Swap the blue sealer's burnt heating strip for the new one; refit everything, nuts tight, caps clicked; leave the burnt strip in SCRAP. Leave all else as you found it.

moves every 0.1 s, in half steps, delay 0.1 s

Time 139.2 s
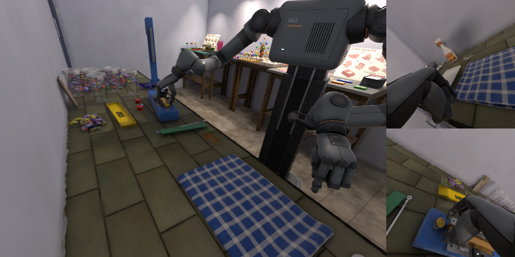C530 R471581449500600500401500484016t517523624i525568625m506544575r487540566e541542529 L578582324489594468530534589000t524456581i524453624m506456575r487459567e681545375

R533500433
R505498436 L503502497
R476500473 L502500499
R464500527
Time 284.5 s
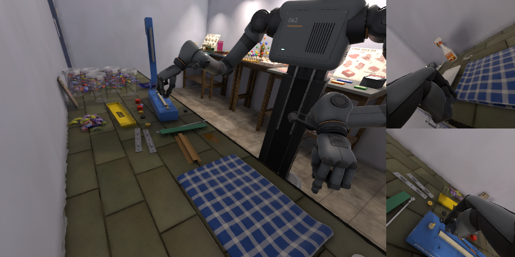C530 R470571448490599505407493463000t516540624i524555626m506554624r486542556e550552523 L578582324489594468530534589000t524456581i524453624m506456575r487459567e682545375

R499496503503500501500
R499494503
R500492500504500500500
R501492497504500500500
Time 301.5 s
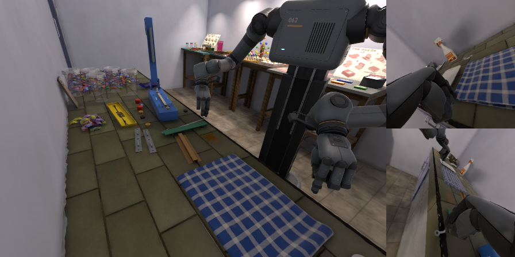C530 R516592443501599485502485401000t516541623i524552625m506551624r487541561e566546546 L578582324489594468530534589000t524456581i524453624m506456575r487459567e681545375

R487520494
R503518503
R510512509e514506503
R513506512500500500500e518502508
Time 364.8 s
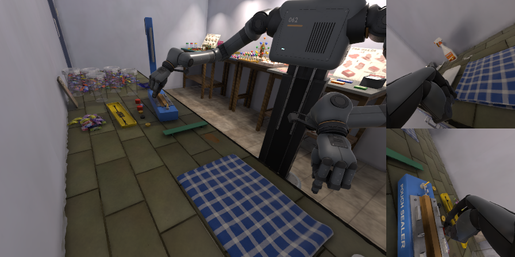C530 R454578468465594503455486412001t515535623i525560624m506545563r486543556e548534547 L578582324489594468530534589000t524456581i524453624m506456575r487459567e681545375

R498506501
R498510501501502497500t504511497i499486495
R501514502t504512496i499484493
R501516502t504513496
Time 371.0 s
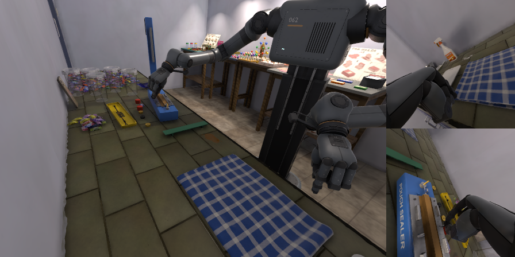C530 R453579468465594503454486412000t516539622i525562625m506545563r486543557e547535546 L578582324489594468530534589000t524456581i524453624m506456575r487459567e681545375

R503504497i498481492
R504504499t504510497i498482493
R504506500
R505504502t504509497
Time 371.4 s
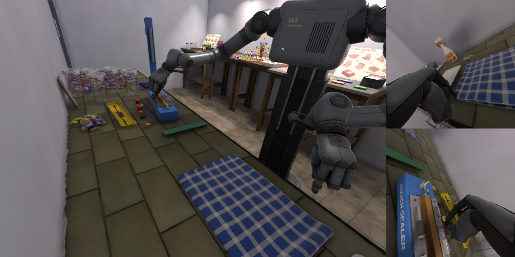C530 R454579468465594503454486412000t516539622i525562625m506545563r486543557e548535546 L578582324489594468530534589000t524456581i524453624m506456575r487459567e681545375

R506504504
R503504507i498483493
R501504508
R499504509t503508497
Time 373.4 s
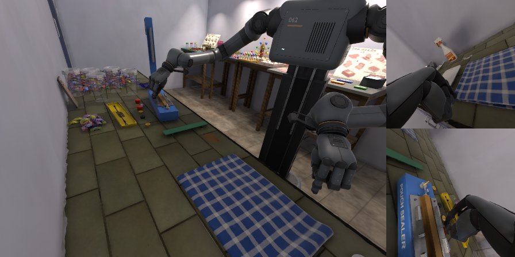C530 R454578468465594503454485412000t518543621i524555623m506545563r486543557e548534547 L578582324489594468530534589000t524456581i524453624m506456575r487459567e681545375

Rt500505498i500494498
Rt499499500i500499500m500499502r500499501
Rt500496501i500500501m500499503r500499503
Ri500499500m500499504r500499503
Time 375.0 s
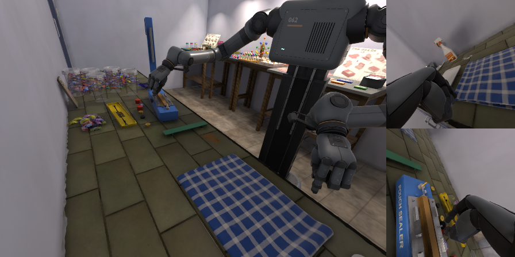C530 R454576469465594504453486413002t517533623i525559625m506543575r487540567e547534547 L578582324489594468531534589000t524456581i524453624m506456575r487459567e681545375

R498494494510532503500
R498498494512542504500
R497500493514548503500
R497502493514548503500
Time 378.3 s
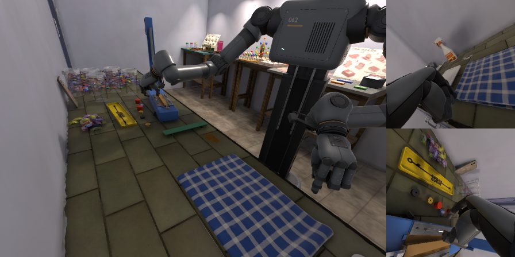C530 R452576462511582555401507509017t517523623i526569625m506543575r487540567e535545495 L578582324489594468530534589000t524456581i524453624m506456575r487459567e681545375

R502502482469438476500
R502504484469438476500
R500502485471438475500
R498502484471438475500
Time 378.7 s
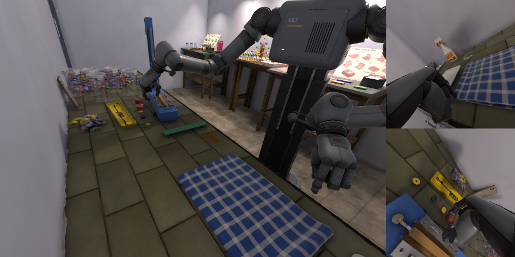C530 R452577457505592538414523455017t517523623i526569625m506543575r487540567e536546507 L578582324489594468530534589000t524456581i524453624m506456575r487459567e681545375

R498504484470438473500
R498504484470438473500
R498504484470438473500
R498504484471438475500
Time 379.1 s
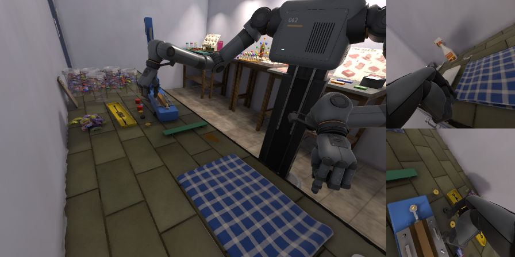C530 R452578453510597521449523417017t517523623i526569625m506543575r487540567e532542507 L578582324489594468530534589000t524456581i524453624m506456575r487459567e681545375

R497506482471438475500
R496508484471444477500
R499514486476452482500
R500528489485470489500
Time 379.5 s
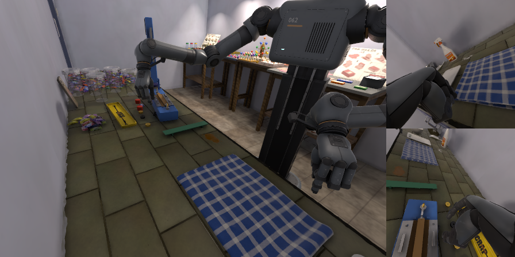C530 R452580449522597507492509401017t517523623i526569625m506543575r487540567e522530497 L578582324489594468530534589000t524456581i524453624m506456575r487459567e681545375

R500540496493486494500
R502542499
R500534500500498500500
R499520503
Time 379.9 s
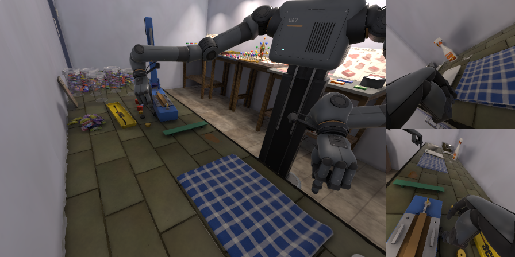C530 R452588448525597504503504400017t517523623i526569625m506543575r487540567e519524490 L578582324489594468530534589000t524456581i524453624m506456575r487459567e681545375

hold
hold
R500500500
hold
hold
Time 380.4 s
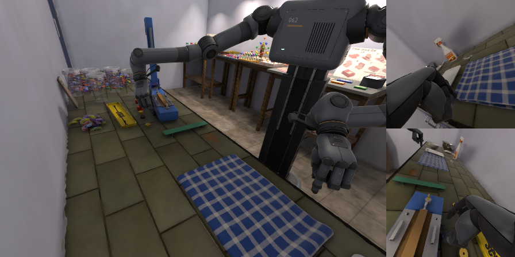C530 R452589448525597504503504400017t517523623i526569625m506543575r487540567e519524490 L578582324489594468530534589000t524456581i524453624m506456575r487459567e681545375

hold
R503508501
R505518502
R507524501
R507526501500502500500
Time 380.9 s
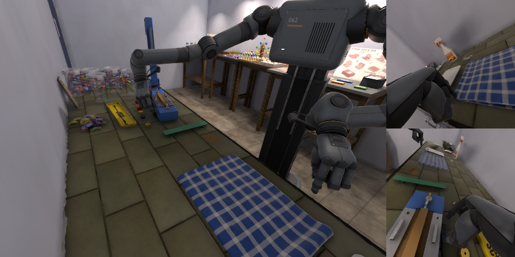C530 R452591448525597505503504400017t517523623i526569625m506543575r487540567e519524489 L578582324489594468530534589000t524456581i524453624m506456575r487459567e681545375

R503524501
R500516500t500502500i500498500
R499508498t500508500i499492500e488466470
Rt500504500i499495500e488466470
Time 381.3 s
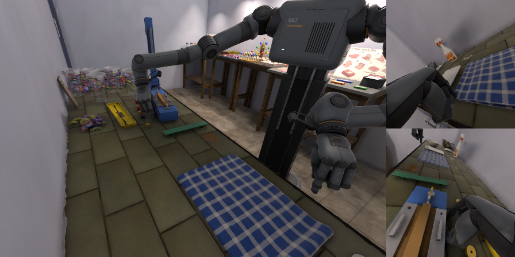C530 R453596449525597504502504400017t517523623i526569625m506543575r487540567e519523487 L578582324489594468530534589000t524456581i524453624m506456575r487459567e681545375

Rt501505500i500495499m500500499r500500499
Rt501508498i500492497m500500497r500500497
hold
Rt500506499i499495499m500500497r500500497
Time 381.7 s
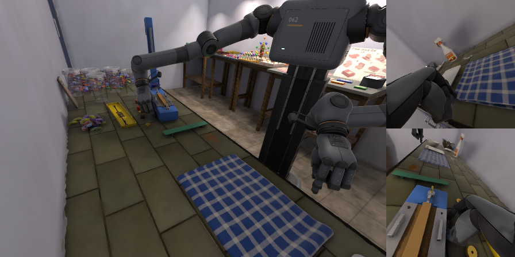C530 R453596448525597504503504400007t517529623i525562624m506544573r487540565e518519483 L578582324489594468530534589000t524456581i524453624m506456575r487459567e681545375

R500500500m500500497r500500497
R498498501t501506499m500500497r500500497
R494492496t501507498i499493498m500500497r500500497e494490507
R494492496m500500497r500500497e491486514
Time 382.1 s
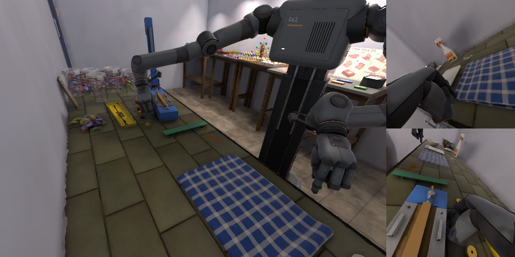C530 R453596449525597504503504400007t516530623i525562625m506544570r487540562e518519483 L578582324489594468530534589000t524456581i524453624m506456575r487459567e681545375

R499496503t502508498i500492498m500500497e493492516
Rt502509498i499491497m500500497r500501498
Rm500500497
Rm500501498r500501499
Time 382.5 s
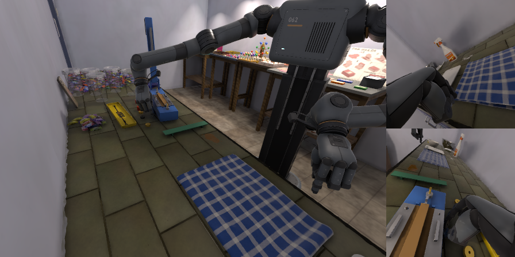C530 R452595448525597504503504400001t517533622i525558623m506544566r487541558e516517486 L578582324489594468530534589000t524456581i524453624m506456575r487459567e681545375

Ri500498500m500501498r500501499
Rt500499501i500501501r500501499
R500500500t500498501m500500501r500501500
R497502499501504504500t500499501m500500502r500500502e502526542
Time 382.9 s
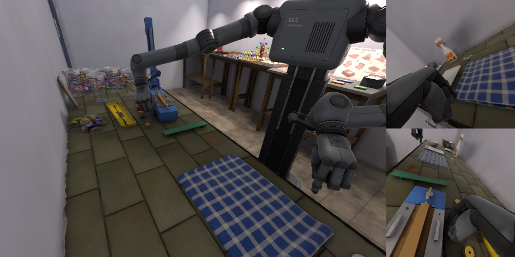C530 R452595448525597504503504400000t517536622i524557623m506545563r487542557e516517486 L578582324489594468530534589000t524456581i524453624m506456575r487459567e681545375

R498502494501506508500i500499500m500500503e512546584
R502500495500508511500t500501500i500498500
R501496491500510515500t500499501i500502501m500499509r500498508
R499496487501516519500t500501500i500502500
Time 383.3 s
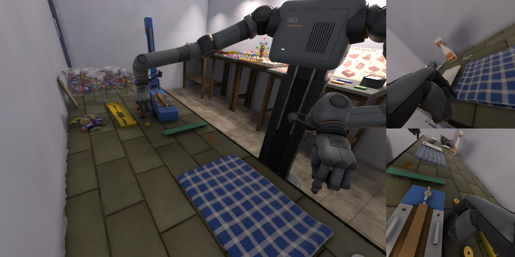C530 R452595447520598504499505400000t517536623i524556623m506545566r487542559e518524499 L578583324489594468530534589000t524456581i524453624m506456575r487459567e681545375

R499498481501520523500t501505499i500497499m500500504r500499504
R498498479502522527500t500499500i500501501m500500502r500500502
R499498477502524532500e524522551
R497498475503524533500m500500502e527524541
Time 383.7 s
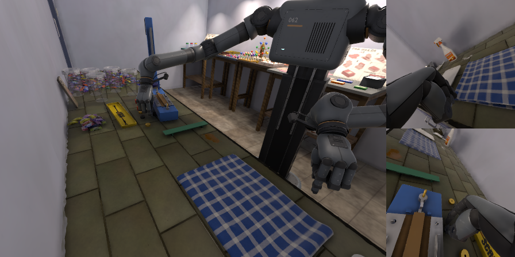C530 R450595443501600505482505402000t517537623i524557624m506543574r487540566e524529515 L578582324489594468530534589000t524456581i524453624m506456575r487459567e681545375

R498498473503524533500t500498501e524524527
R497498475502524532500e522524517
R499500486e516516507
hold
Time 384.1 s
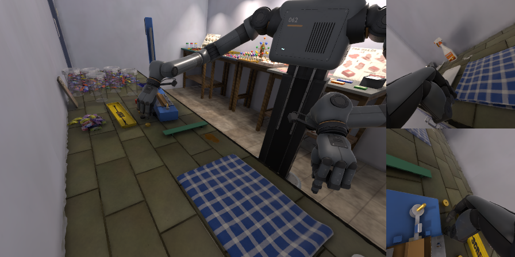C530 R449594438480598508465500406000t517534624i525558625m506544575r487540567e528534519 L578582324489594468530534589000t524456581i524453624m506456575r487459567e681545375

hold
R500492504498498490500t500498500i500502500
R499484509496496478500t500493500i501507500
R497480519493492466500t500489500i501511500
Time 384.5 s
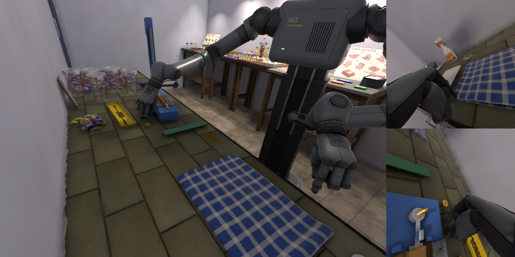C530 R449593438484598507465501406002t517533624i525559625m506544575r487540567e527532518 L578582324489594468530534589000t524456581i524453624m506456575r487459567e681545375

R498484527492490458500
R499488530490490454500
R502496532489490457500
R502500527490492465500
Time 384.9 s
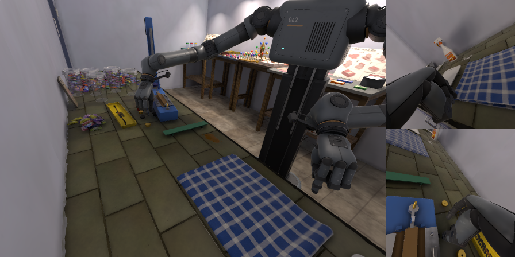C530 R450591443510600501471504404017t517524624i526569625m506544575r487540567e523528514 L578582324489594468530534589000t524456581i524453624m506456575r487459567e681545375

R502500521494494474500
R502500510499496486500
hold
hold
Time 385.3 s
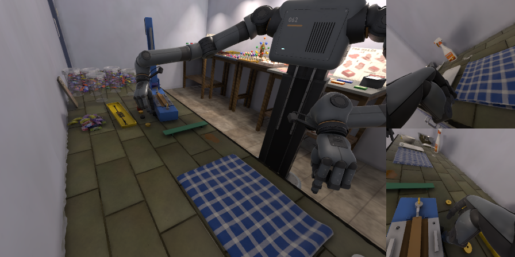C530 R451591448529596497477504403017t517523624i526570625m506544575r487540567e519525505 L578582324489594468530534589000t524456581i524453624m506456575r487459567e681545375

hold
hold
R502510506500498500500
R504520509501496502500
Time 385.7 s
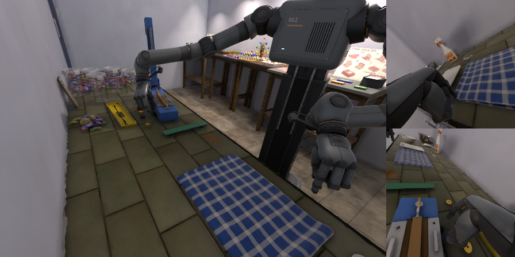C530 R451592448529596498478505403017t517523624i526570625m506544575r487540567e519525504 L578582324489594468530534589000t524456581i524453624m506456575r487459567e681545375

R503524507501496502500
R503522503
R503514497
R501504493
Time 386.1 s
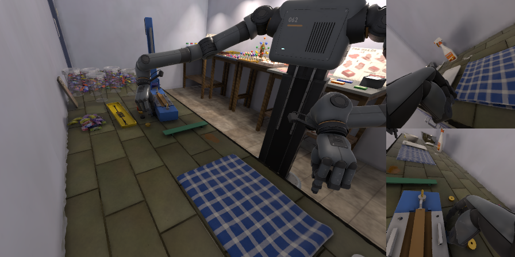C530 R452596449529596499479505402017t517523624i526570625m506544575r487540567e520526503 L578582324489594468530534589000t524456581i524453624m506456575r487459567e681545375

R501496491
R500490489
R499488486
R499490486
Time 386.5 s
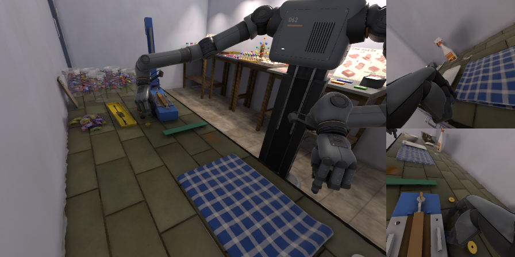C530 R452595447529596499479505402017t517523624i526570625m506544575r487540567e520526502 L578582324489594468530534589000t524456581i524453624m506456575r487459567e681545375

R499492486
R499492486
R498492484
R498494484
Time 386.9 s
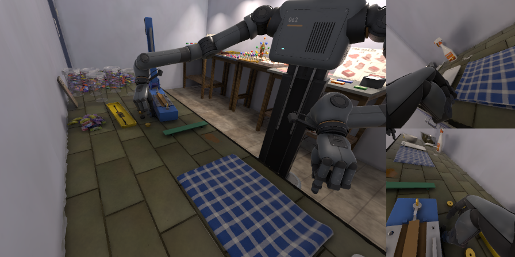C530 R451593443529596499479505402017t517523624i526570625m506544575r487540567e519524499 L578582324489594468530534589000t524456581i524453624m506456575r487459567e681545375

R499496486
R499498487
R501498491
R500498494
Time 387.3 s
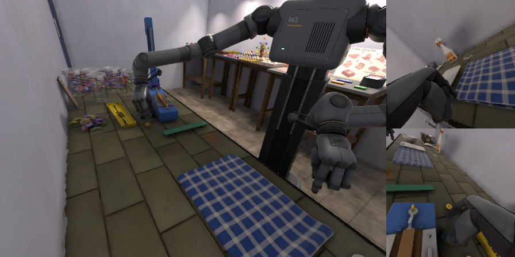C530 R451592440529596499479505402017t517523624i526570625m506544575r487540567e519524497 L578582324489594468530534589000t524456581i524453624m506456575r487459567e681545375

hold
hold
hold
hold
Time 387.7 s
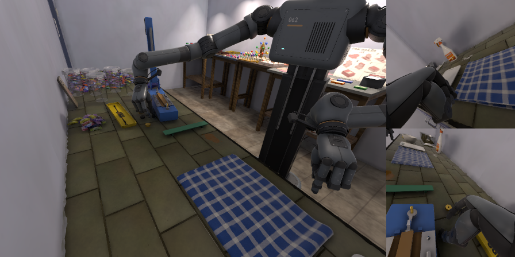C530 R451592440529596499479505402017t517523624i526570625m506544575r487540567e518524496 L578582324489594468530534589000t524456581i524453624m506456575r487459567e681545375

hold
R501494504499502498500
R503490507499504498500
R506496515500510494500
